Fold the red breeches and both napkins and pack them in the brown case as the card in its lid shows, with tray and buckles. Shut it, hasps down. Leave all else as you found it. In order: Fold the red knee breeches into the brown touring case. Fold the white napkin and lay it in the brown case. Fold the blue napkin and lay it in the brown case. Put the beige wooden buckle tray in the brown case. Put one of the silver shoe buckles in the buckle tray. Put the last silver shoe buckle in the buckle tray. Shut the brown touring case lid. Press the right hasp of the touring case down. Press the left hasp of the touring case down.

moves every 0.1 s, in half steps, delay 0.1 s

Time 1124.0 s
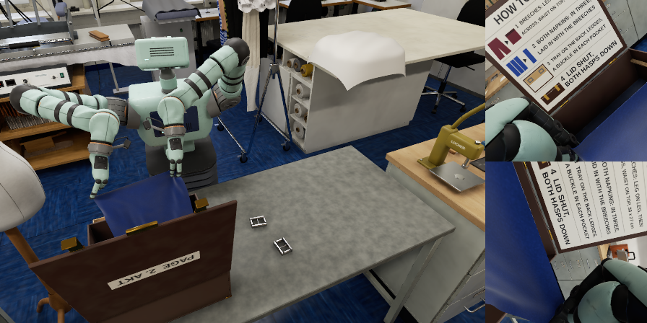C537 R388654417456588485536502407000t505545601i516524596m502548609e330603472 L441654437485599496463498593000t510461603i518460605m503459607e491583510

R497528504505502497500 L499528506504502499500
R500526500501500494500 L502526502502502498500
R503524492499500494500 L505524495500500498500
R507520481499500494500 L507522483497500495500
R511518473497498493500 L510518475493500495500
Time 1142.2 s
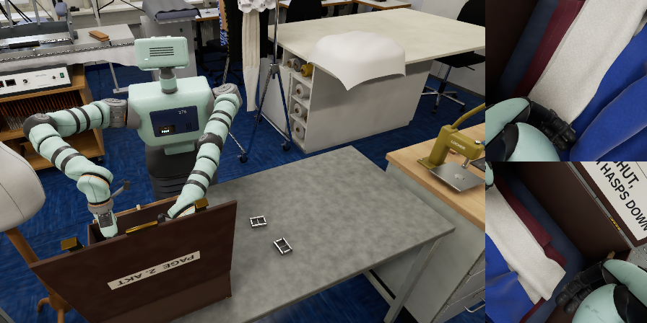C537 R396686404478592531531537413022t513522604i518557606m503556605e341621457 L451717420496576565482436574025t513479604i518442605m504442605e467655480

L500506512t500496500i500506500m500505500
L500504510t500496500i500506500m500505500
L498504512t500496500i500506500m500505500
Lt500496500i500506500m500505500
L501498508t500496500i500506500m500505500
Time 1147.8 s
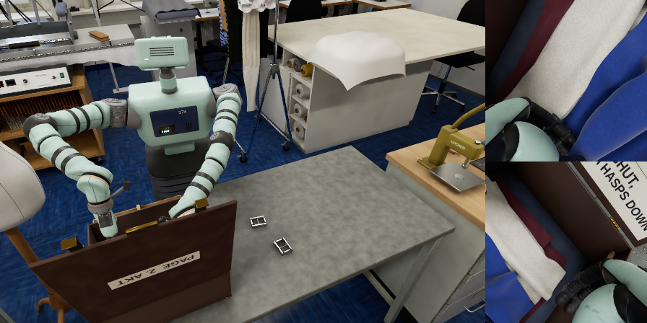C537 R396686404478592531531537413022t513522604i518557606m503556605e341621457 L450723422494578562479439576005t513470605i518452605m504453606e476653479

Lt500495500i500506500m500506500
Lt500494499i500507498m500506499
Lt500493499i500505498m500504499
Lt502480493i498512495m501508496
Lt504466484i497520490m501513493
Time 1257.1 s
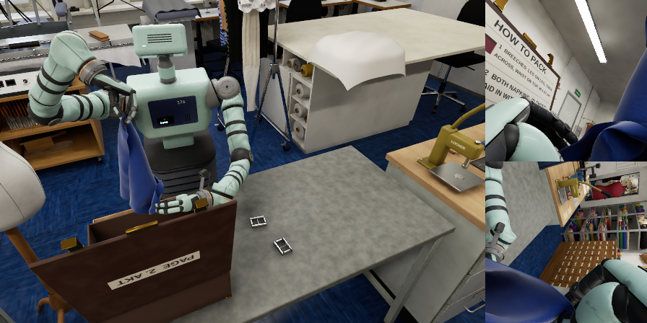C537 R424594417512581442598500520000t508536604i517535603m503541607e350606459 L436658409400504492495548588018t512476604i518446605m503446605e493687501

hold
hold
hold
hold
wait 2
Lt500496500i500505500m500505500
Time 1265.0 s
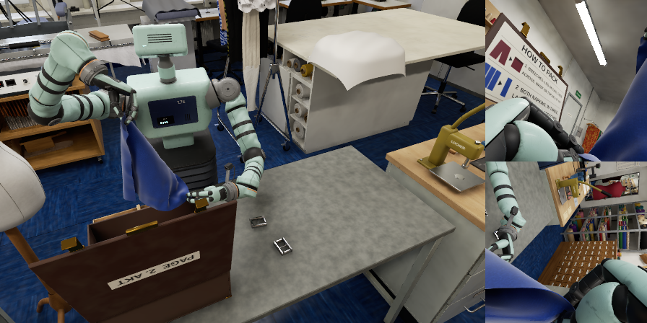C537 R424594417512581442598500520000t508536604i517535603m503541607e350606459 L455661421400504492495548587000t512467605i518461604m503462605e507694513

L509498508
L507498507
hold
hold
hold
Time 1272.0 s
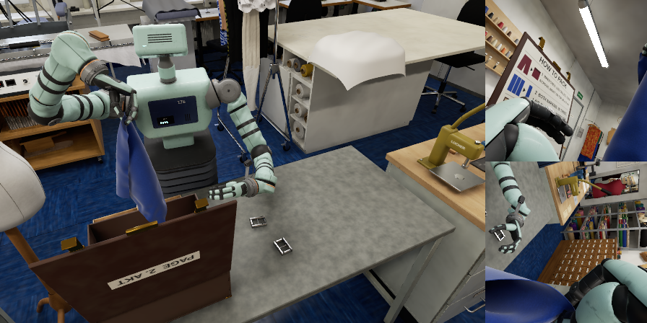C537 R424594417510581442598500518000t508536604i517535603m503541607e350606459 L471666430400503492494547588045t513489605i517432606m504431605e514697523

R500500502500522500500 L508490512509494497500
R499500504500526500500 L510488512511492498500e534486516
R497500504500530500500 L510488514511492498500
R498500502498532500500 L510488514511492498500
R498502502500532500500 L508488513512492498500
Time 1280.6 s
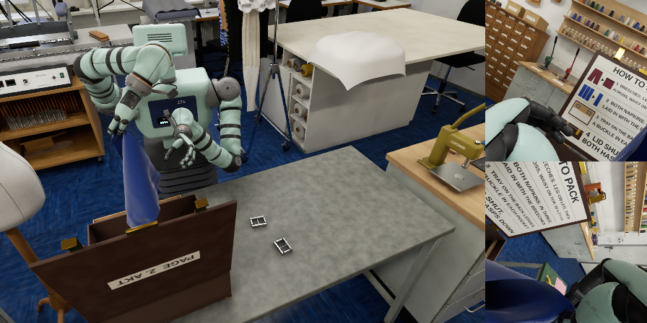C537 R417601417442581509485500401000t508537604i517535603m503542607e385581475 L442647445454526415412500547045t513489605i517432606m504432605e482695508

hold
hold
hold
hold
hold
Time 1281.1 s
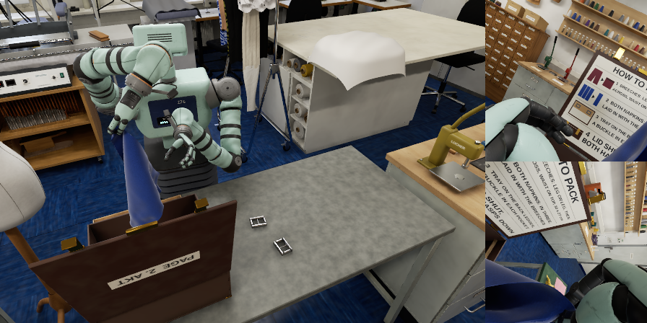C537 R417601417442581509485500401000t508537604i517535603m503542607e384581475 L442647445454526415412500548045t513489605i517432606m504432605e482695508

hold
hold
hold
hold
hold
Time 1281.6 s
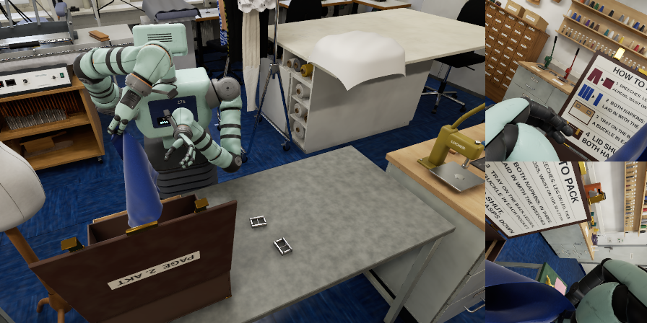C537 R417601417442581509485500401000t508537604i517535603m503542607e384581475 L442647445454526415412500548045t513489605i517432606m504432605e482695508

hold
hold
hold
hold
hold
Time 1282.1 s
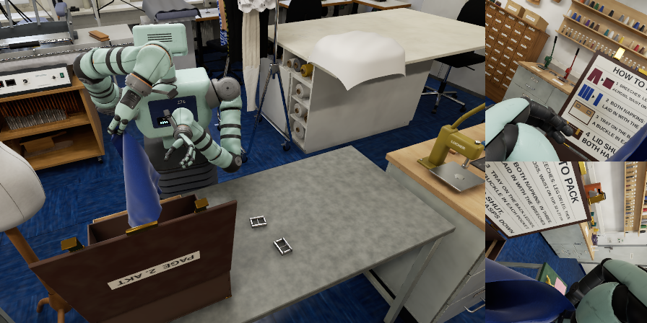C537 R417601417442581509485500401000t508537604i517535603m503542607e384581475 L442647445454526415412500548045t513489605i517432606m504432605e482695508

hold
hold
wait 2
L496496497t500498500i500502500m500502500
L493496491t500495500i500505500m500505500
L490496486i500505500
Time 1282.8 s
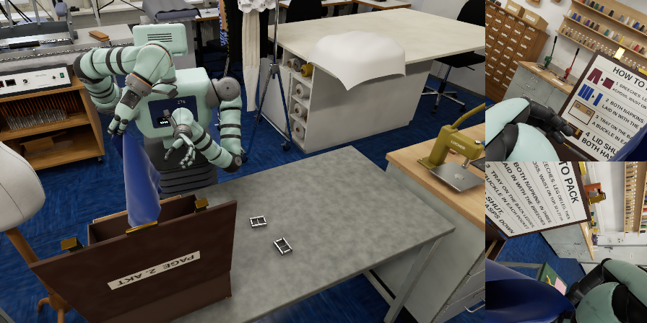C537 R417601417442581509485500401000t508537604i517535603m503542607e384581475 L442646444454526415412500548044t513489605i517432606m504432605e482695508

L487496484t500495500i500506500m500505500
L485496481t500495500i500505500m500505500
L487496480
L487498480t501491498i500507498m500503499
L487502482t500498500i500501500m500501500e506486487
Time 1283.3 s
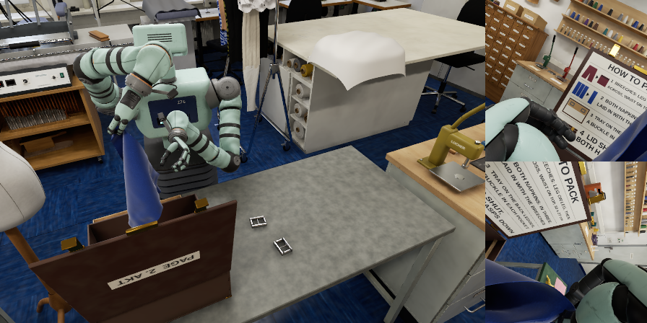C537 R417601417442581509485500401000t508537604i517535603m503542607e384581475 L438646439454526415412500547030t513482605i517440606m504440605e480693505

L489504482
L489504482
L490504486
L493504491
hold
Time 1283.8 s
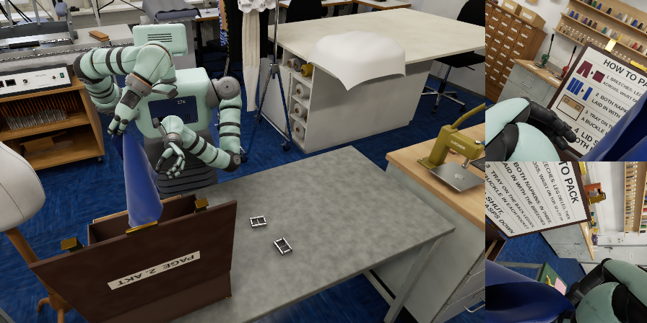C537 R417601417442581509485500401000t508537603i517535603m503542607e384581475 L435648433454526415412500547026t513480605i517442606m504441605e481690502

hold
L500496502
hold
hold
hold
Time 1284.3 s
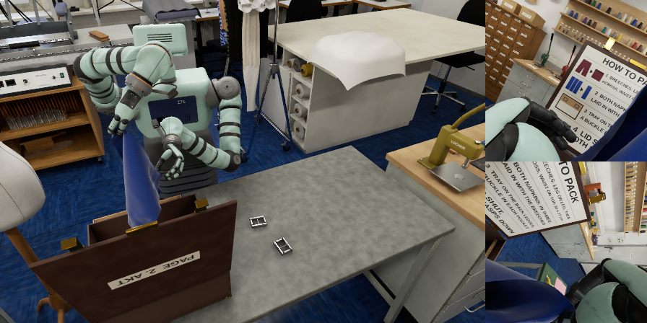C537 R417601417442581509485500401000t508537603i517535603m503542607e384581475 L435648432454526415412500548027t513480605i517442606m504441605e481690502

hold
hold
hold
hold
hold
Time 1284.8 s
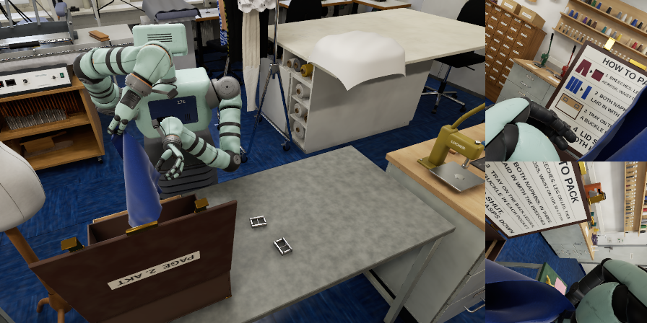C537 R417601417442581509485500401000t508537603i517535603m503542607e384581475 L435648432454526415412500548027t513480605i517442606m504441605e481690502

hold
hold
hold
hold
hold
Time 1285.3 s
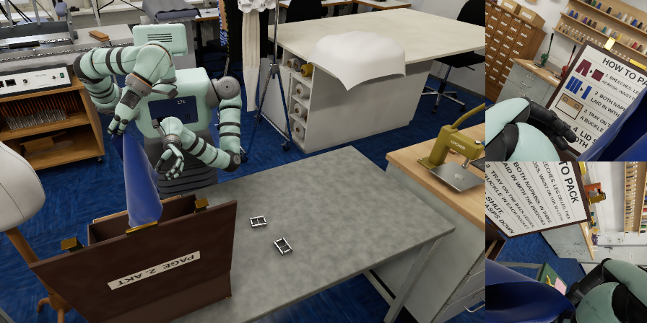C537 R417601417442581509485500401000t508537603i517535603m503542607e384581475 L435648432454526415412500548027t513480605i517442606m504441605e481690502

hold
hold
hold
hold
hold
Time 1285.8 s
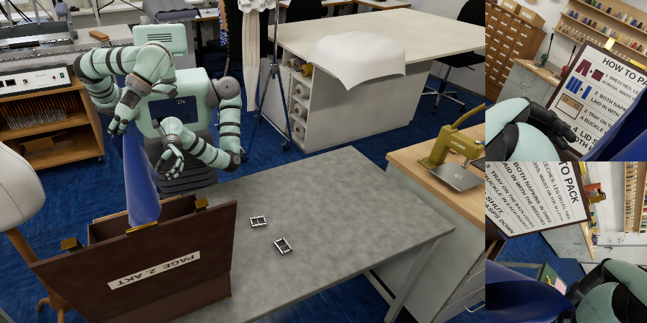C537 R417601417442581509485500401000t508537603i517535603m503542607e384581475 L435648432454526415412500548027t513480605i517442606m504441605e481690502

hold
hold
hold
hold
hold
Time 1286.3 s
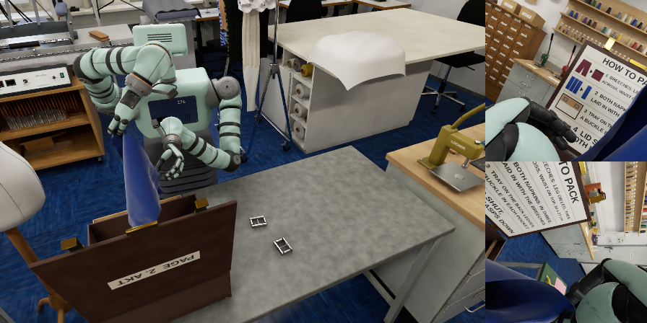C537 R417601417442581509485500401000t508537603i517535603m503542607e384581475 L435648432454526415412500548027t513480605i517442606m504441605e481690502

hold
hold
hold
hold
hold
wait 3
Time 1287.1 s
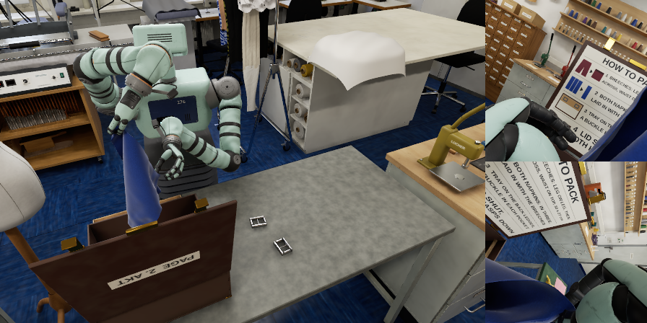C537 R417601417442581509485500401000t508537603i517535603m503542607e384581475 L435648432454526415412500548027t513480605i517442606m504441605e481690502

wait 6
Ri496480487
hold
hold
Ri496480486
hold
hold
hold
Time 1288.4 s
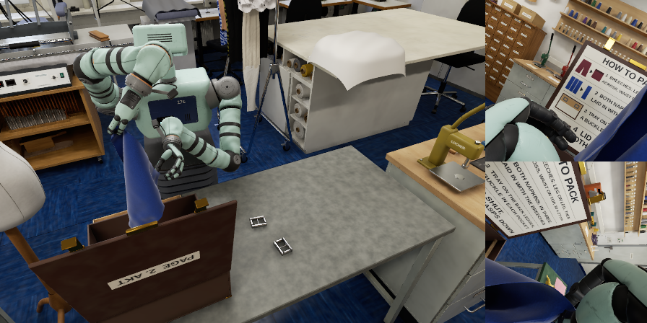C537 R417601417442581509485500401000t507537603i517535603m503542607e384581475 L435648432454526415412500548027t513480605i517442606m504441605e481690502

hold
hold
hold
hold
hold
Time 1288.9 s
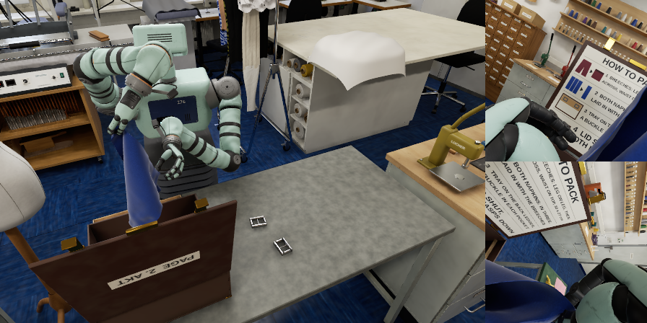C537 R417601417442581509485500401000t507537603i517535603m503542607e384581475 L435648432454526415412500548027t513480605i517442606m504441605e481690502

hold
hold
hold
hold
hold
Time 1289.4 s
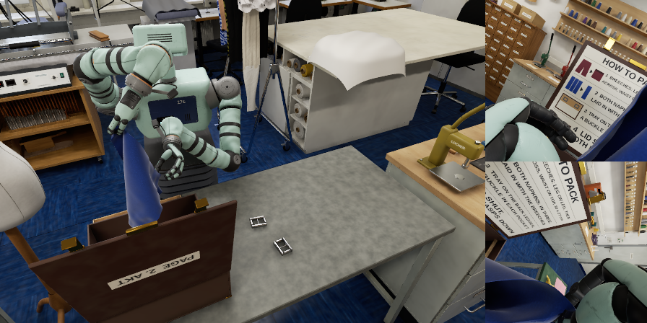C537 R417601417442581509485500401000t507537603i517535603m503542607e384581475 L435648432454526415412500548027t513480605i517442606m504441605e481690502

hold
hold
hold
hold
hold
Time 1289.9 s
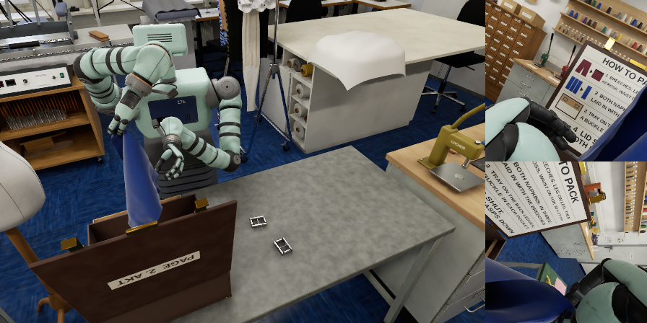C537 R417601417442581509485500401000t507537603i517535603m503542607e384581475 L435648432454526415412500548027t513480605i517442606m504441605e481690502

L502498500t500495500i500504500m500505500
L503498496
L501498492t500498500i500502500m500502500
L502500490t500492498i500506498m500502499
L500500488t500499500i500501500m500501500
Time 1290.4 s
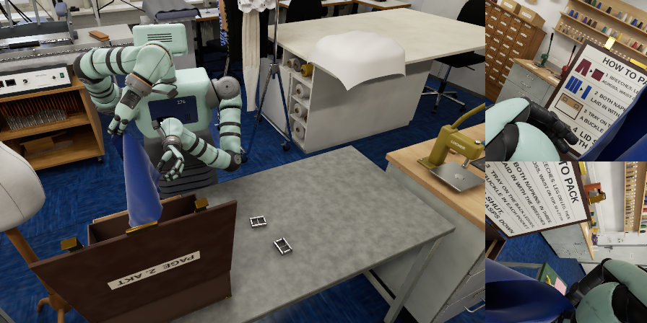C537 R417601417442581509485500401000t507537603i517535603m503542607e384581475 L435649430454526415412500548019t513476605i517445606m504444605e482689502

L498502488
L496504487e510490491
L494504487
L494504487
L494504487
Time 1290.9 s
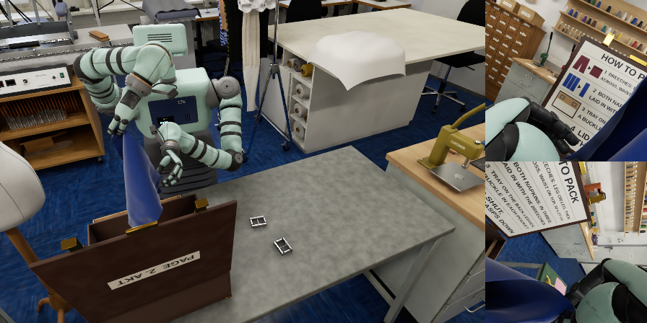C537 R417601417442581509485500401000t507537603i517535603m503542607e384581475 L434650426454526415412500547017t513475605i517446606m504446605e483687500

L494506489
L493506491
L493506491
L495506493
L497506495
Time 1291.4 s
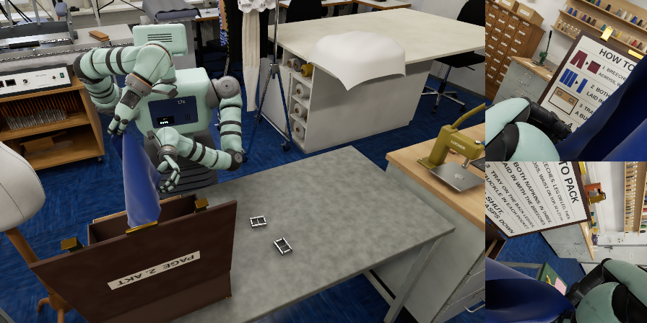C537 R417601417442581509485500401000t507537603i517535603m503542607e384581475 L432653422454526415412500548017t513475605i517446606m504446605e483686499

L498502498
hold
hold
hold
hold
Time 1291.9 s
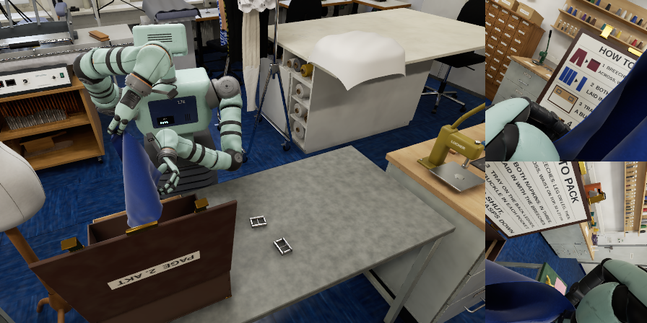C537 R417601417442581509485500401000t507537603i517535603m503542607e384581475 L432654421454526415412500548017t513475605i517446606m504446605e483686499

hold
L500498502
hold
hold
hold
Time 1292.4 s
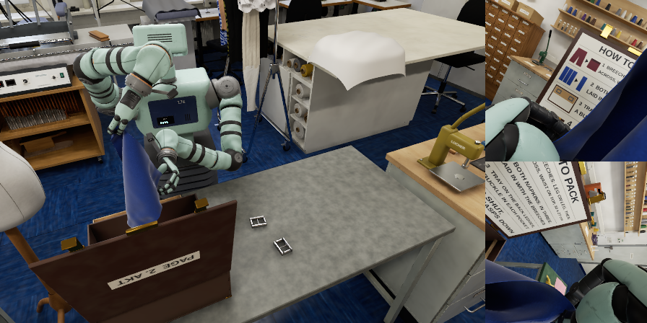C537 R417601417442581509485500401000t507537603i517535603m503542607e384581475 L432654421454526415412500548017t513475605i517446606m504446605e483686499

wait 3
Lt500499500i500502500m500501500
Lt500495500i500506500m500505500
hold
Lt500495500i500506500m500505500
Lt500495500i500507500m500505500
Lt500495500i500507500m500505500
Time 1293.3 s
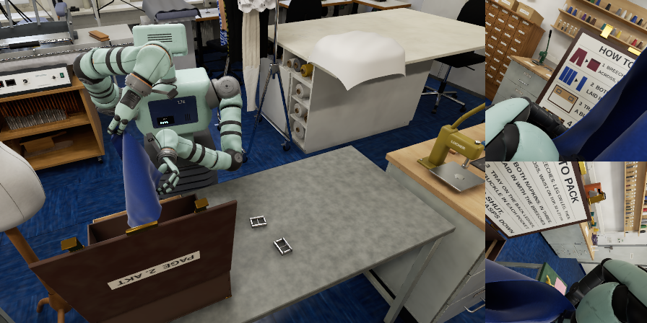C537 R417601417442581509485500401000t507537603i517535603m503542607e384581475 L432654421454526415412500548006t513470605i517452606m504451605e483686499

Lt500495500i500508498m500505500
Lt500495500i500507498m500505500
Lt500493499m500505500
Lt500493499m500505500
Lt500492498i499504499m500502499
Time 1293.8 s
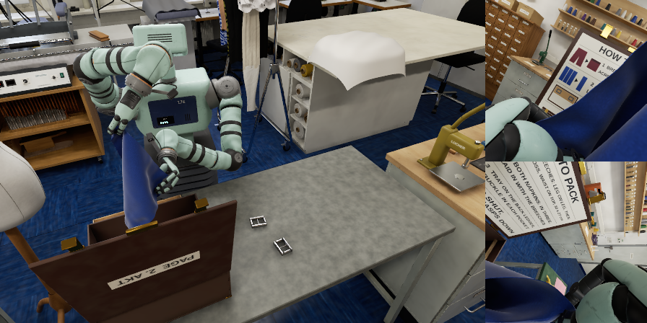C537 R417601417442581509485500401000t507537603i517535603m503542607e384581475 L432654421454526415412500548000t513467606i518457606m504458606e483686499

Lt502477491i498514494m500506496
Lt504463481i497523488m501511493
Lt506458475i496527484m501513492
hold
hold
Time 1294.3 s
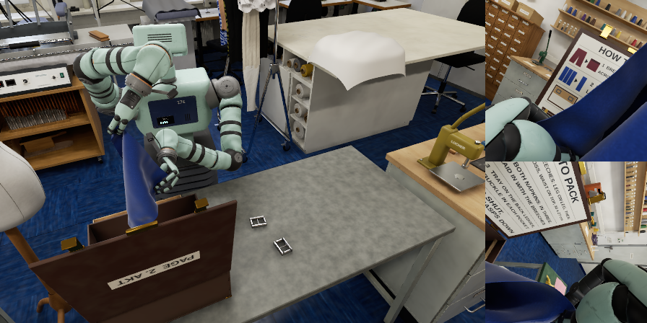C537 R417601417442581509485500401000t507537603i517535603m503542607e384581475 L432654421454526415412500547000t510462605i518461605m503459605e483686499

Li496524485
hold
hold
hold
hold
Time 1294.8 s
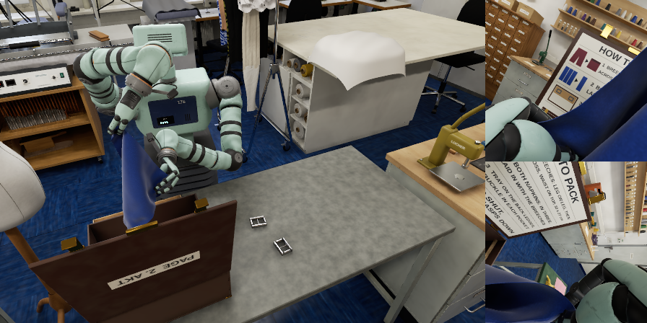C537 R417601417442581509485500401000t507537603i517535603m503542607e384581475 L432654421454526415412500548000t510462604i518461605m503458605e483686499

hold
hold
hold
hold
hold
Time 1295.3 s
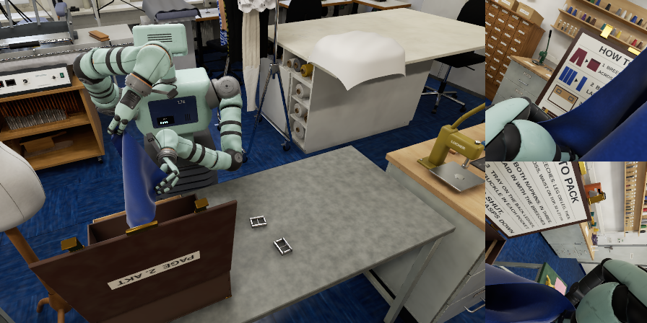C537 R417601417442581509485500401000t507537603i517535603m503542607e384581475 L432654421454526415412500548000t510462604i518461604m503458605e483686499

hold
hold
hold
hold
hold
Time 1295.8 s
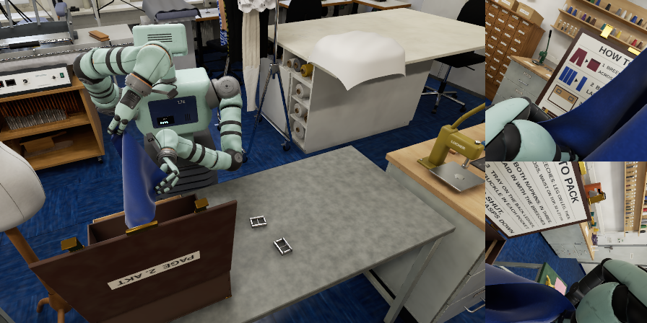C537 R417601417442581509485500401000t507537603i517535603m503542607e384581475 L432654421454526415412500548000t510462604i518461604m503458605e483686499

hold
hold
R497498504500498500500 L501496504500502498500
R495500503500496502500 L503496507502506498500
R495500503500494502500 L505496507502510498500
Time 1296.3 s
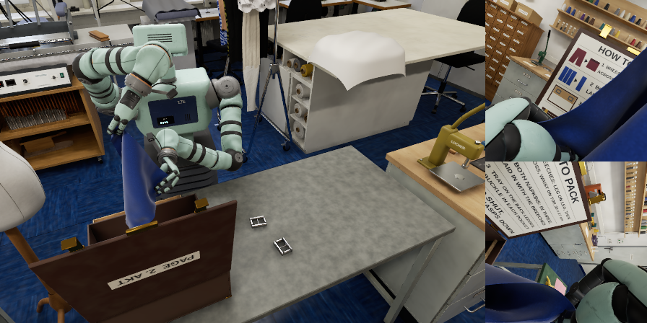C537 R417602417442581508487500401000t507537603i517535603m503542607e384581475 L432654422453527416413500549000t510462604i518461605m503458605e483686499

R493500503500492500500 L509496508503512496500e531494497
R491502503500492500500 L509496510505516495500e537492498
R489506502500490502500 L509496510505518495500e536492500
R488506502500488502500 L511496510505518495500e538492502
R489506502500488502500 L511496510505520495500e538490500
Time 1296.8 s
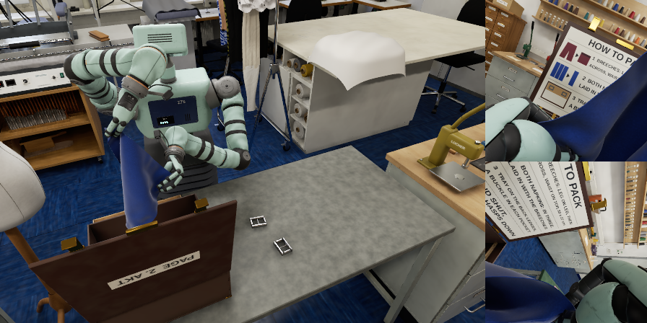C537 R414603416440580503495500400000t507537603i517535603m503542607e378581474 L434654424443531424420501560000t510462604i518461605m503458605e491685499

R489506502500490502500 L509494508505520497500e538488500
R489506502500490502500 L511496508507518497500
R489508502500488500500 L511494508507518495500
R487508504500488500500 L509494508505520495500
R486508502500490502500 L509496508505520495500
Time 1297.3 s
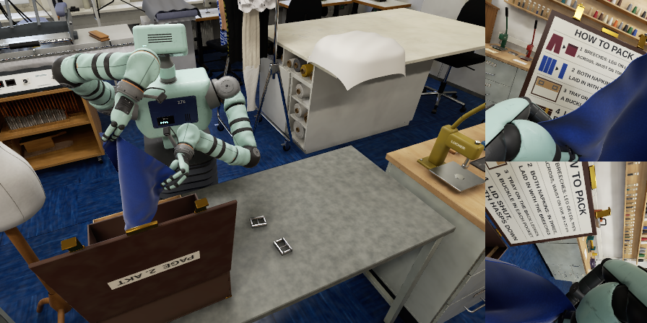C537 R411606416439579496506500400000t507537603i517535603m503542607e370582472 L436654426432538437433501574000t510461604i518461605m503458606e500683500

R488508502502490502500 L509494508505518493500
R489510502502490500500i496481487 L509494508508516491500
R488512500500490500500 L509494506508514487500
R486510500500492500500 L509492506507512485500
R486512502500492500500 L509490508506512487500e526468492
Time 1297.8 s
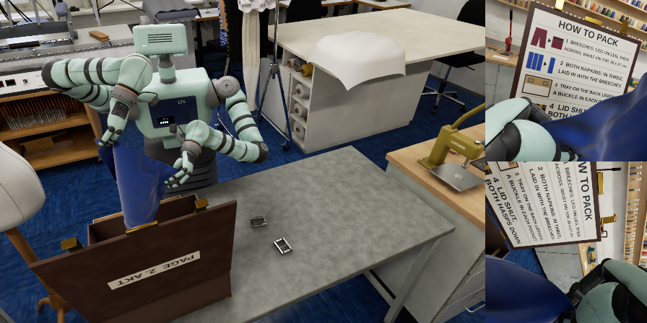C537 R408610415439579490516500401000t507537603i517535603m503542607e363585470 L439653427427548451445501583000t510461604i518460605m503457606e508678500

R488514502500492500500 L509492508508514487500e525468494
R488514500500492500500 L509492506509514485500
R488514500500492500500 L509490506508512487500
R486516502500490500500 L509490506508512487500
R486516502500490500500 L507490505509514485500
